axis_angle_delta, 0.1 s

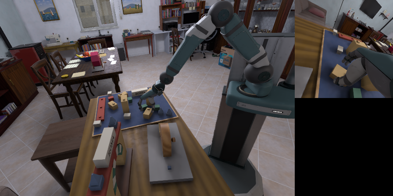R 296 -516 64, 20 3 -98, 13 -99 0, 56, tips 15 11 125, 21 82 126, 5 83 126. Base. Camera 885 -129 589, -72 -46 -53, -48 87 -9

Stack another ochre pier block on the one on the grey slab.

position: 0.0 0.0 -1.8; rotation: -0.89 0.22 -0.41 0.1; gripper: 5.6; thumb: 0.0 0.0 0.0; index: 0.0 0.0 0.0; middle: 0.0 0.0 0.0
